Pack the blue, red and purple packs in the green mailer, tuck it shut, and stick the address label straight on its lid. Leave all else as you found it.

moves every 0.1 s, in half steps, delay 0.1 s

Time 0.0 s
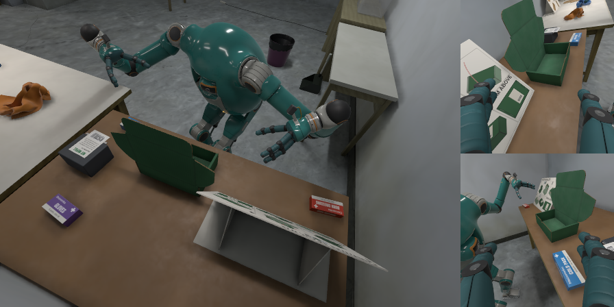C552 R412623439574531440435508424126t500425646i512574647m488574647e380664518 L537624359415549484500531595126t500575645i512426647m488426647e605653412

hold
R500496500e498492506 L500496500
R500484500e492474514 L500484500e494492493
R502470501e492456521 L500470500e491482490
R502456501e493444519 L501458503e491470490
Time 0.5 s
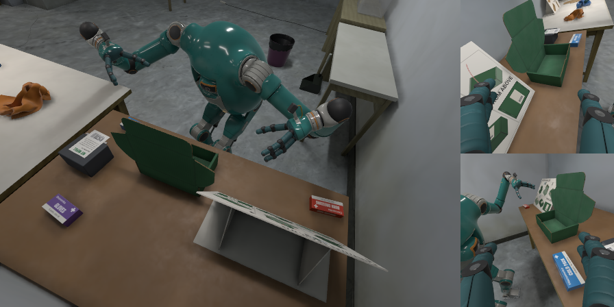C552 R413620439574531440435508424126t500425646i512574647m488574647e380661519 L538621359414549484500531595126t500575645i512426647m488426647e605652411

R499446502499500502500e492438514 L501448503499500502500e493462489
R499446502e494440511 L500446500e494458487
R500452500e498446510 L500454500e495460492
R500458500e502450511 L500458500498500499500e497462497
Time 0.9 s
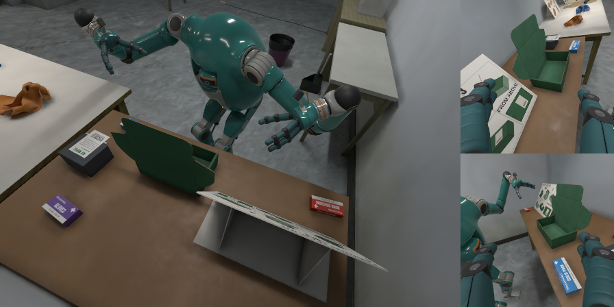C552 R413608440574531440435507424126t500425646i512574647m488574647e378648522 L538610359414548484500532595126t500575645i512426647m488426647e603644408

R500456500498500499500e502450511 L500456500e497460497
R502458501e505450510 L500456500e497460497
R502458501e505450508 L500458500e498460499
R500460500e507450509 L502460501e497462501
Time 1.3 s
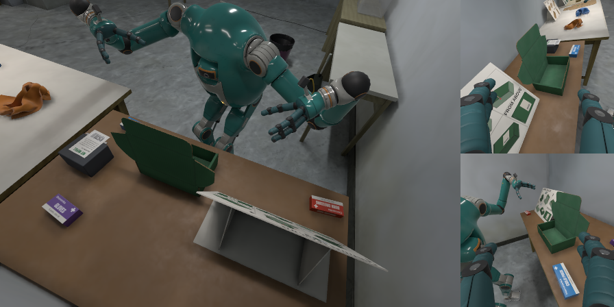C552 R413598440574531440435507424126t500425646i512574647m488574647e378637525 L538600359414548483500533595126t500575645i512426647m488426647e602636407

R500460500e509448510 L502462501e497460501
R498464499e510448512 L500464500e499460504
R499476497e514456514 L498474499e499466508
R499494497503500499500e513472511 L497490497503500499500e499478508
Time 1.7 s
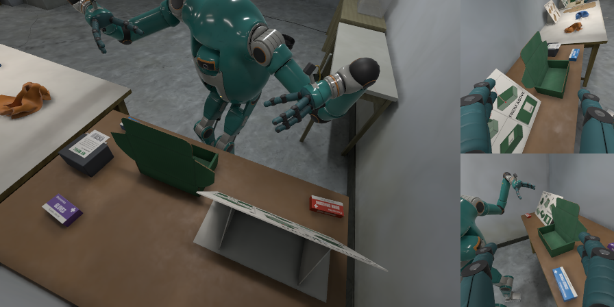C552 R413590440574530440436507424126t500425646i512574647m488574647e380625527 L538592359414548483500533595126t500575645i512426647m488426647e602627408

R497504497 L497502497
R498506499
hold
hold
